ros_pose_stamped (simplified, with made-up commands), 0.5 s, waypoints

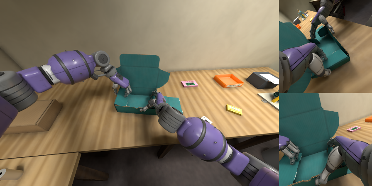R 494 -47 64, 43 58 -69, 82 -57 4, 96, tips 14 -22 117, 22 115 119, 4 115 120, -12 116 116. L 543 108 69, 2 16 -99, 7 98 17, 36, tips 15 -21 124, 21 -71 125, 4 -72 124, -12 -69 121. Base. Head 0 46. Camera 162 0 474, 69 0 -72, 0 -100 0
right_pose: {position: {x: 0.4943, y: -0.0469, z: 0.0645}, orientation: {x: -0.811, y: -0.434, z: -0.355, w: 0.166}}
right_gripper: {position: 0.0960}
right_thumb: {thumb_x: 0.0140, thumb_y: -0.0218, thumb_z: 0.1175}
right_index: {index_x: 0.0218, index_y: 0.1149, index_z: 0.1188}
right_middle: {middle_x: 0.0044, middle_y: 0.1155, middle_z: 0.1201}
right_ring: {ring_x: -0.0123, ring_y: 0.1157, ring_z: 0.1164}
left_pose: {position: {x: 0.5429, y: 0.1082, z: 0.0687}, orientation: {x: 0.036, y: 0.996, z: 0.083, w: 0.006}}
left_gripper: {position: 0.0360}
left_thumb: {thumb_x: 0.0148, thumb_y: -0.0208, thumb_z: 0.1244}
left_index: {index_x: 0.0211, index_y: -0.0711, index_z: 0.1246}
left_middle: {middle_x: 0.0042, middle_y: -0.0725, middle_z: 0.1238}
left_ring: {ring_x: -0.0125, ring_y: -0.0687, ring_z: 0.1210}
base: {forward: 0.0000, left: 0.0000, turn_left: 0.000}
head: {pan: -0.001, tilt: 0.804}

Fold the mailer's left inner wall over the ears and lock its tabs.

right_pose: {position: {x: 0.4947, y: -0.0442, z: 0.0592}, orientation: {x: -0.817, y: -0.427, z: -0.350, w: 0.166}}
right_thumb: {thumb_x: 0.0170, thumb_y: -0.0210, thumb_z: 0.1184}
right_index: {index_x: 0.0171, index_y: 0.1123, index_z: 0.1200}
right_middle: {middle_x: 0.0059, middle_y: 0.1124, middle_z: 0.1210}
right_ring: {ring_x: -0.0122, ring_y: 0.1154, ring_z: 0.1163}
left_pose: {position: {x: 0.5464, y: 0.1091, z: 0.0643}, orientation: {x: 0.042, y: 0.999, z: -0.035, w: -0.003}}
left_gripper: {position: 0.0288}
left_thumb: {thumb_x: 0.0146, thumb_y: -0.0267, thumb_z: 0.1240}
left_index: {index_x: 0.0210, index_y: -0.0688, index_z: 0.1249}
left_middle: {middle_x: 0.0042, middle_y: -0.0736, middle_z: 0.1256}
left_ring: {ring_x: -0.0125, ring_y: -0.0688, ring_z: 0.1210}
base: {forward: 0.0000, left: -0.0002, turn_left: 0.000}
head: {pan: 0.000, tilt: 0.804}
